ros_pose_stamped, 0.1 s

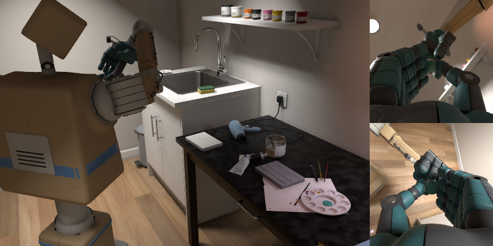R 611 169 1172, -12 68 -73, 76 53 37, 27, tips 0 -28 180, 43 24 184, 14 24 184, -14 24 184, -43 24 184. L 605 198 1135, 16 -55 82, 1 -83 -56, 16, tips 0 22 179, 43 -19 183, 14 -19 183, -14 -19 183, -43 -19 183. Camera -755 -709 1525, 87 33 -37, 33 -94 -5
right_pose: {position: {x: 0.6110, y: 0.1686, z: 1.1716}, orientation: {x: -0.375, y: -0.850, z: -0.308, w: 0.206}}
right_gripper: {position: 0.0268}
right_thumb: {thumb_x: 0.0000, thumb_y: -0.0284, thumb_z: 0.1802}
right_index: {index_x: 0.0427, index_y: 0.0242, index_z: 0.1840}
right_middle: {middle_x: 0.0142, middle_y: 0.0242, middle_z: 0.1840}
right_ring: {ring_x: -0.0142, ring_y: 0.0242, ring_z: 0.1840}
right_little: {little_x: -0.0427, little_y: 0.0242, little_z: 0.1840}
left_pose: {position: {x: 0.6048, y: 0.1979, z: 1.1354}, orientation: {x: -0.076, y: 0.289, z: -0.954, w: 0.030}}
left_gripper: {position: 0.0158}
left_thumb: {thumb_x: 0.0000, thumb_y: 0.0223, thumb_z: 0.1789}
left_index: {index_x: 0.0427, index_y: -0.0193, index_z: 0.1829}
left_middle: {middle_x: 0.0142, middle_y: -0.0194, middle_z: 0.1829}
left_ring: {ring_x: -0.0142, ring_y: -0.0193, ring_z: 0.1829}
left_little: {little_x: -0.0427, little_y: -0.0193, little_z: 0.1829}

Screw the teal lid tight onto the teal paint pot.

right_pose: {position: {x: 0.6108, y: 0.1685, z: 1.1712}, orientation: {x: -0.375, y: -0.850, z: -0.307, w: 0.206}}
right_gripper: {position: 0.0257}
right_thumb: {thumb_x: 0.0000, thumb_y: -0.0284, thumb_z: 0.1800}
right_index: {index_x: 0.0427, index_y: 0.0186, index_z: 0.1838}
right_middle: {middle_x: 0.0142, middle_y: 0.0283, middle_z: 0.1832}
right_ring: {ring_x: -0.0142, ring_y: 0.0249, ring_z: 0.1844}
right_little: {little_x: -0.0427, little_y: 0.0186, little_z: 0.1838}
left_pose: {position: {x: 0.6052, y: 0.1979, z: 1.1359}, orientation: {x: -0.077, y: 0.289, z: -0.954, w: 0.030}}
left_gripper: {position: 0.0006}
left_thumb: {thumb_x: 0.0000, thumb_y: -0.0025, thumb_z: 0.1680}
left_index: {index_x: 0.0427, index_y: -0.0085, index_z: 0.1789}
left_middle: {middle_x: 0.0142, middle_y: -0.0075, middle_z: 0.1789}
left_ring: {ring_x: -0.0142, ring_y: -0.0075, ring_z: 0.1789}
left_little: {little_x: -0.0427, little_y: -0.0084, little_z: 0.1789}
